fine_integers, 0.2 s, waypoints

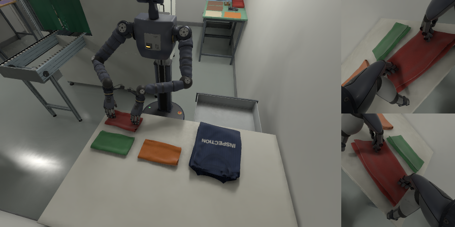R 533 -198 849, -11 -3 -99, 95 28 -11, 85, tips 15 -3 124, 21 97 125, 4 97 125, -12 97 122, -27 95 107. L 547 -9 849, -11 3 -99, -96 24 11, 85, tips 15 3 125, 21 -97 125, 4 -97 125, -13 -98 121, -27 -98 106. Base. Camera 1232 417 1767, -64 -16 -75, -24 97 -1
53267,-19781,84926,-18429,-24553,1425,8507,1473,-344,12449,2105,9675,12532,421,9651,12517,-1239,9739,12158,-2731,9533,10683,54730,-940,84851,18897,-24195,-1333,8518,1503,298,12467,2102,-9711,12517,399,-9729,12519,-1276,-9758,12113,-2744,-9762,10584,0,0,0

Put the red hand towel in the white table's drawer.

52673,-19580,84702,-18467,-24603,1356,8556,1481,-334,12452,2109,9644,12524,322,9745,12518,-1233,9747,12120,-2776,9744,10582,53347,-697,84625,18918,-24222,-1300,8492,1511,288,12470,2094,-9670,12480,370,-9675,12548,-1276,-9788,12099,-2746,-9779,10581,-18,0,1
